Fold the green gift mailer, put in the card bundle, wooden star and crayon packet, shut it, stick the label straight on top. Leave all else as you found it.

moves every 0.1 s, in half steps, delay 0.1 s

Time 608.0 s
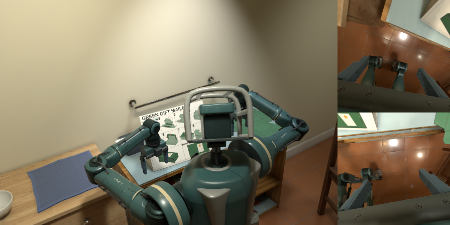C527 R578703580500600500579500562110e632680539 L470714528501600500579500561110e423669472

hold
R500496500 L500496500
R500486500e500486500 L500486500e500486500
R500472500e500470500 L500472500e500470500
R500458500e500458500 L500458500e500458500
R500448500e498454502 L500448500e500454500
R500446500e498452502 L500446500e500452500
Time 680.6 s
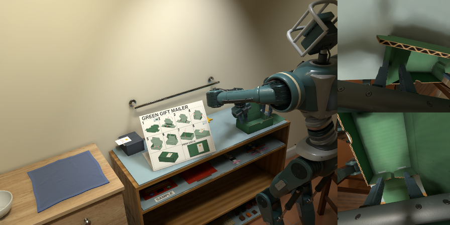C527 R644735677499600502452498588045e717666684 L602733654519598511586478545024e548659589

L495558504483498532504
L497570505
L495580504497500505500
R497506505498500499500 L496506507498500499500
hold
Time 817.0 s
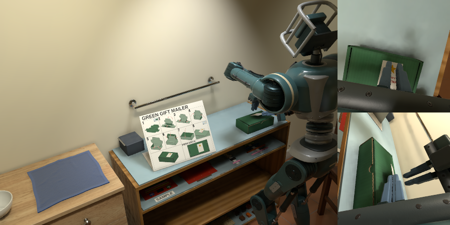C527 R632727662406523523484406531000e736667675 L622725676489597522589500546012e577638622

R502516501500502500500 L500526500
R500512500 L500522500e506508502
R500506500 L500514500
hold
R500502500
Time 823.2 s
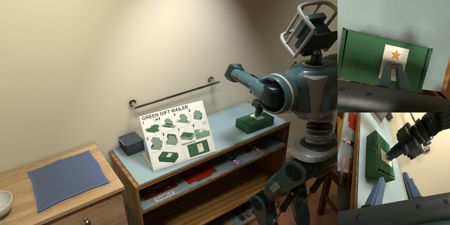C527 R664718664406524523484406531040e766649656 L628731665489597522589500545012e578639622

L500520500
L500520500
hold
L500518500
L500502500
L499482497498500499528
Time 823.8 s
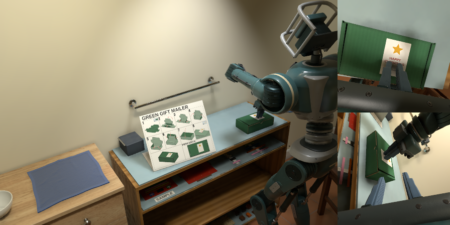C527 R664718664406524523484406531040e766649656 L628731665489597522589500546011e578639622

L487450484
L474424468e457438474
L459426453e446432463
L447440444
L439452438
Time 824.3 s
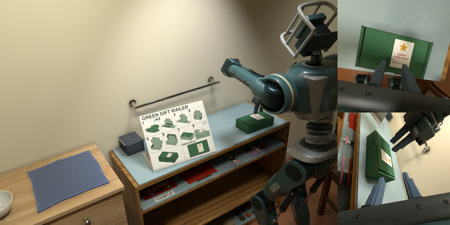C527 R664718664406524523484406531040e766649656 L621717657489597522589500545040e567626615

L440462439
L462478461
L484494485
L498500499498500499500
hold
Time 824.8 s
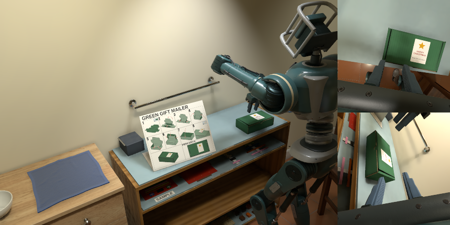C527 R664718664406524523484406531040e766649656 L611711648489597522589500545039e558621607

hold
hold
hold
L502502501
hold
hold
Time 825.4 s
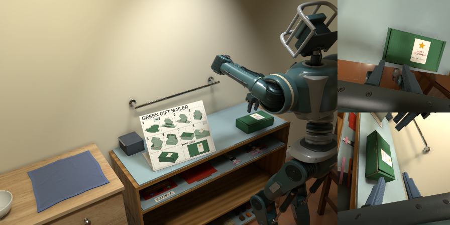C527 R664718664406524523484406531040e766649656 L612711648490597521589500545039e558622607

hold
hold
hold
hold
hold
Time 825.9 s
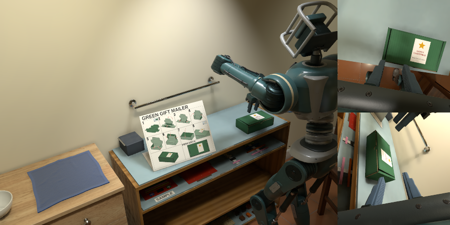C527 R664718664406524523484406531040e766649656 L612711648490597521589500545039e558622608

hold
hold
hold
hold
hold
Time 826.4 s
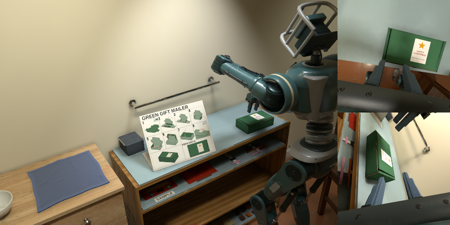C527 R664718664406524523484406531040e766649656 L612711648490597521589500545039e558622608

done
